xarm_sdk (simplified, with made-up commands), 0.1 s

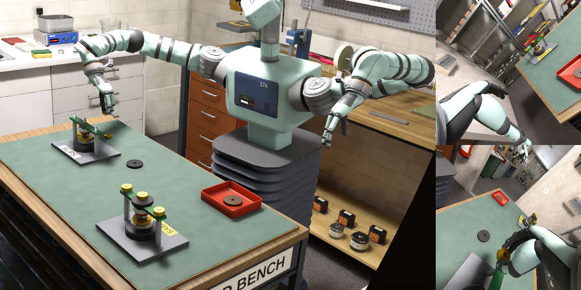R 533 -277 174, 0 0 -100, 24 97 0, 20, tips 13 24 104, 20 57 105, 5 57 105. L 397 459 282, 0 0 -100, -100 0 0, 81, tips 13 10 103, 18 -89 104, 3 -90 105. Camera 1547 996 767, -72 -57 -40, -64 76 7
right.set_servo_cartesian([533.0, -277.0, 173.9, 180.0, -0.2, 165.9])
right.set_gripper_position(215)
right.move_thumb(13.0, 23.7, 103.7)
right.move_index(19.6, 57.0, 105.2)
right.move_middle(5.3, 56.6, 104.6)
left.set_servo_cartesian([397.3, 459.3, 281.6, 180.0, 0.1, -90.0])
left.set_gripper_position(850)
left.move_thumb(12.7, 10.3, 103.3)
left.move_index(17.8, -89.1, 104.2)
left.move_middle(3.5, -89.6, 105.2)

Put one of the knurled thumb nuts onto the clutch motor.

right.set_servo_cartesian([553.5, -277.1, 173.9, 180.2, 0.2, 174.9])
right.set_gripper_position(62)
right.move_thumb(13.3, 35.2, 100.5)
right.move_index(18.9, 51.4, 103.8)
right.move_middle(5.2, 51.4, 102.7)
left.set_servo_cartesian([397.2, 459.3, 281.5, 179.9, 0.1, -90.0])
